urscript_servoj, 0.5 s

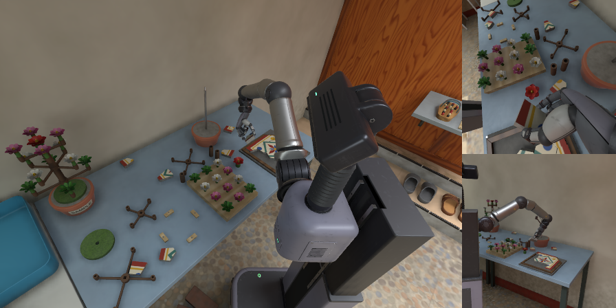R joints 170 53 -65 71 -2 -86 -49, 173 -524 144, -57 60 -56, 72 4 -69, 25, tips 12 13 105, 12 63 105, 6 38 53, -8 36 47. Torso joints 725. Base. Camera 297 350 867, -4 -72 -69, -100 0 5
servoj([2.9671, 0.9227, -1.1344, 1.2365, -0.0423, -1.4966, -0.8561])
rq_move(177)
set_thumb([0.012, 0.013, 0.105])
set_index([0.012, 0.063, 0.105])
set_middle([0.006, 0.038, 0.053])
set_ring([-0.008, 0.036, 0.047])
set_torso([0.725])
set_base([0.000, 0.000, 0.0000])

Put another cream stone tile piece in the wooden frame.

servoj([3.0000, 1.0156, -1.7291, 1.1152, 0.3627, -1.7298, -1.8150])
rq_move(225)
set_thumb([0.013, 0.028, 0.102])
set_index([0.015, 0.048, 0.102])
set_ring([-0.008, 0.035, 0.047])
set_base([0.000, 0.000, 0.0003])
